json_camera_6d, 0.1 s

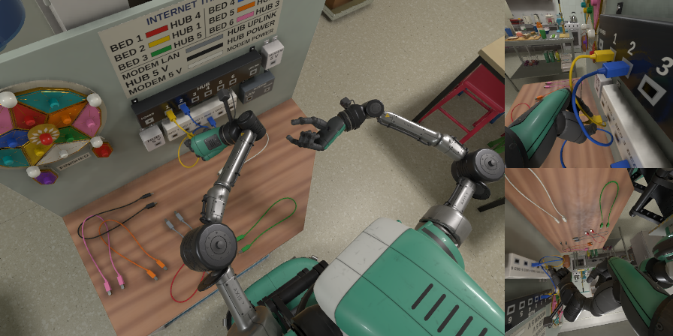R 114 -105 906, -96 -13 -25, -24 86 45, 17, tips 15 25 124, 15 69 125, 7 43 74, -10 40 66, -21 39 59. L -175 -86 968, -44 -12 89, 78 -54 31, 3, tips 15 -35 124, 16 -60 125, 7 -45 63, -10 -43 55, -22 -42 51. Base. Camera 1099, 9 -39 -92
{"right": {"position": [0.114, -0.105, 0.906], "rotation": [-0.159, -0.490, 0.857, -0.240, 0.861, 0.448], "gripper": 0.017, "thumb": [0.015, 0.025, 0.124], "index": [0.015, 0.069, 0.125], "middle": [0.007, 0.043, 0.074], "ring": [-0.010, 0.040, 0.066], "little": [-0.021, 0.039, 0.059]}, "left": {"position": [-0.175, -0.086, 0.968], "rotation": [-0.448, -0.832, -0.328, 0.780, -0.543, 0.312], "gripper": 0.003, "thumb": [0.015, -0.035, 0.124], "index": [0.016, -0.060, 0.125], "middle": [0.007, -0.045, 0.063], "ring": [-0.010, -0.043, 0.055], "little": [-0.022, -0.042, 0.051]}, "base": [0.000, 0.000, 0.000]}

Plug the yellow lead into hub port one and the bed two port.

{"right": {"position": [0.114, -0.105, 0.906], "rotation": [-0.159, -0.490, 0.857, -0.240, 0.861, 0.448], "gripper": 0.017, "thumb": [0.015, 0.024, 0.124], "index": [0.015, 0.070, 0.125], "middle": [0.006, 0.043, 0.073], "ring": [-0.010, 0.040, 0.066], "little": [-0.022, 0.039, 0.059]}, "left": {"position": [-0.177, -0.089, 0.970], "rotation": [-0.459, -0.830, -0.316, 0.777, -0.548, 0.311], "gripper": 0.000, "thumb": [0.016, -0.047, 0.120], "index": [0.018, -0.047, 0.121], "middle": [0.007, -0.046, 0.063], "ring": [-0.011, -0.042, 0.056], "little": [-0.021, -0.041, 0.051]}, "base": [0.000, 0.000, 0.000]}
